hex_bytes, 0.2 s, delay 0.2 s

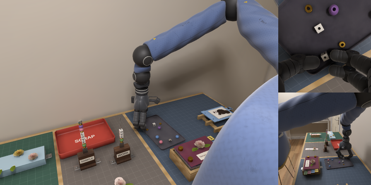R 9 599 816, 0 100 -1, -22 -1 -98, 16, tips 0 -20 159, 15 18 160, -15 18 160. Camera 609, 0 46 89, 100 1 0

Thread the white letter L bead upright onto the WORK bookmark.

8037FE803800800800F318008498008007CE7FD8007CA804
